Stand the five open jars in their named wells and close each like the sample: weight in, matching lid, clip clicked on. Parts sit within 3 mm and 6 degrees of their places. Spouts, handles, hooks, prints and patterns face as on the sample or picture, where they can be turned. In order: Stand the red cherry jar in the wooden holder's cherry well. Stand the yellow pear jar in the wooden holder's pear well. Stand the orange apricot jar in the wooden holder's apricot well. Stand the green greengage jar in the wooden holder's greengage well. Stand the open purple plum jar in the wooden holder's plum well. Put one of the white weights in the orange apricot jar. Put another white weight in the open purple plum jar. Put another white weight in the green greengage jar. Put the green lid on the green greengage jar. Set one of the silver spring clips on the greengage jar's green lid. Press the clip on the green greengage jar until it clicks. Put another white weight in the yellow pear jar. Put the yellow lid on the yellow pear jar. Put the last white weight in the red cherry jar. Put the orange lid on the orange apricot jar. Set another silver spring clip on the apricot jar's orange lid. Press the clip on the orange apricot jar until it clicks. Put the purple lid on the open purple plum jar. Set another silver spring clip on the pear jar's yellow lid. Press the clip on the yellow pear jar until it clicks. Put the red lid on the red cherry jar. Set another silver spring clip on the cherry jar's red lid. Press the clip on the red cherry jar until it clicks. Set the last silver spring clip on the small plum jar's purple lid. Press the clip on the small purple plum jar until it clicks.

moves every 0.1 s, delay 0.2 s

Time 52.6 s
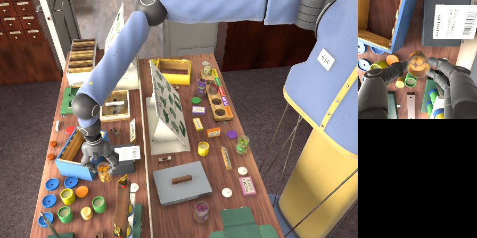C546 R423759435499600500600501503043t500467676i515534678m485532678e471628515

R543491506500519499500e509490543
R543492505500520499500e509490539
R544493505500520498500
R543494505500520498500
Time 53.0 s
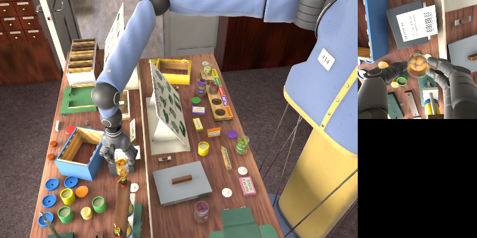C546 R442753438498600500597501477043t500467676i515534678m485532678e473626528

R543497506501520499500
R544498506500520499500
R544500506500519499500e510498530
R544501506500519499500e509498525
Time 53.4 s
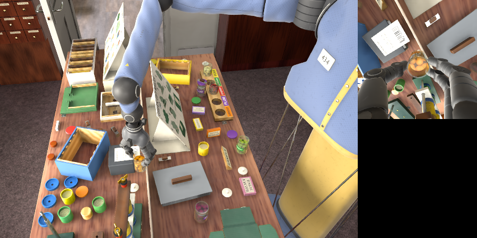C546 R461751441499600500586501450043t500467676i515534678m485532678e476628536

R544501505500519499500e509501523
R545502506500519499500e509502523
R545502506500515499500e506492517
R541502505500510499500e503484511
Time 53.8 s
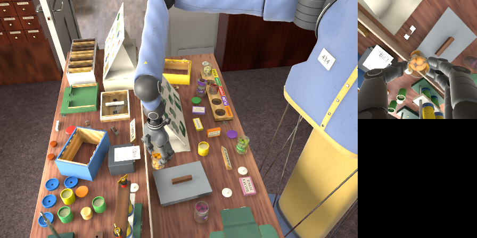C546 R480751444499600500569501427043t500467676i515534678m485532678e478630541

R531501503500506499500e503487510
R519502502
R508501500
hold
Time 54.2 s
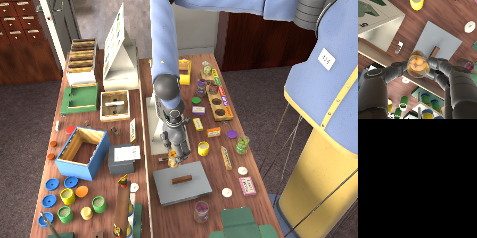C546 R494751445499600500561500421043t500467676i515534678m485532678e478627542

hold
hold
hold
hold
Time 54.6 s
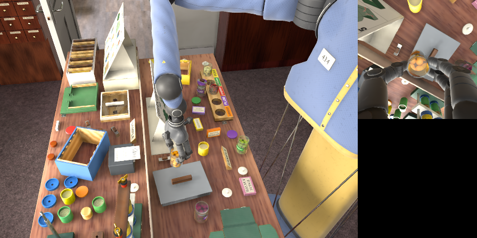C546 R495751445500600500561500421043t500467676i515534678m485532678e478627542

hold
R500501499
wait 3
B500502496
B501508485
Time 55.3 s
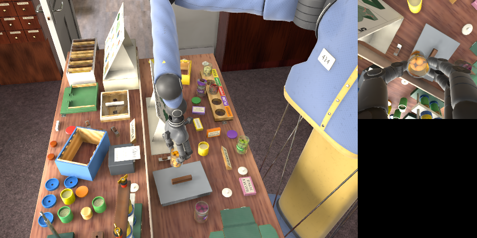C546 R495751446500600500561500421043t500467676i515534678m485532678e478627542

B502517468
B504526453
B505532441
B506536433
